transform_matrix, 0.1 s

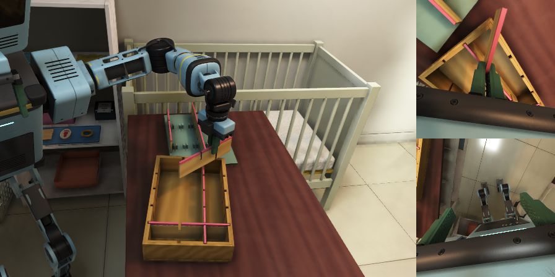R 365 21 405, 0 0 -100, 0 -100 0, 110. L 448 552 147, -1 -1 -100, 100 3 -1, 4. Base. Camera 1026 -36 772, -58 57 -58, 66 75 7
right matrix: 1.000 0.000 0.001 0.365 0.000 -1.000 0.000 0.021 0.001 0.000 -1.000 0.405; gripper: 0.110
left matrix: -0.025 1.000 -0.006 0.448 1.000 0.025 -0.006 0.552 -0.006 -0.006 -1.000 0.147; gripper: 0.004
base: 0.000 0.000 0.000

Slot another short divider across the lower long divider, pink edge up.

right matrix: 1.000 0.000 0.001 0.365 0.000 -1.000 0.000 0.021 0.001 0.000 -1.000 0.404
left matrix: 0.147 0.989 -0.003 0.478 0.989 -0.147 -0.013 0.514 -0.013 -0.001 -1.000 0.147; gripper: 0.000
